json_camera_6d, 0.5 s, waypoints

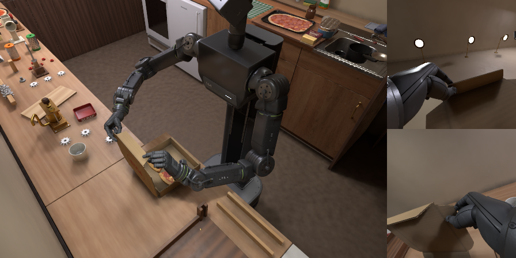R -294 38 1030, 45 85 -29, -88 36 -30, 0, tips 14 39 103, 14 48 104, 5 38 53, -9 36 47, -18 35 43. L -164 101 906, -100 -4 -5, -6 73 68, 0, tips 12 -38 103, 14 -47 105, 6 -38 52, -8 -35 47, -18 -35 42. Base. Camera 970, -1 -69 -73
{"right": {"position": [-0.294, 0.038, 1.030], "rotation": [0.151, -0.387, -0.910, -0.881, 0.364, -0.301], "gripper": 0.000, "thumb": [0.014, 0.039, 0.103], "index": [0.014, 0.048, 0.104], "middle": [0.005, 0.038, 0.053], "ring": [-0.009, 0.036, 0.047], "little": [-0.018, 0.035, 0.043]}, "left": {"position": [-0.164, 0.101, 0.906], "rotation": [-0.007, -0.679, 0.734, -0.065, 0.733, 0.677], "gripper": 0.000, "thumb": [0.012, -0.038, 0.103], "index": [0.014, -0.047, 0.105], "middle": [0.006, -0.038, 0.052], "ring": [-0.008, -0.035, 0.047], "little": [-0.018, -0.035, 0.042]}, "base": [0.000, 0.000, 0.000]}

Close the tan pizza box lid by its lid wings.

{"right": {"position": [-0.295, 0.038, 1.032], "rotation": [0.148, -0.388, -0.909, -0.882, 0.365, -0.300], "gripper": 0.000, "thumb": [0.016, 0.065, 0.087], "index": [0.020, 0.019, 0.086], "middle": [0.005, 0.038, 0.053], "ring": [-0.008, 0.035, 0.047], "little": [-0.018, 0.035, 0.042]}, "left": {"position": [-0.165, 0.101, 0.908], "rotation": [-0.010, -0.664, 0.748, -0.100, 0.745, 0.659], "gripper": 0.000, "thumb": [0.013, -0.036, 0.103], "index": [0.013, -0.049, 0.105], "middle": [0.006, -0.038, 0.052], "ring": [-0.008, -0.036, 0.047], "little": [-0.018, -0.034, 0.043]}, "base": [0.000, 0.000, 0.000]}
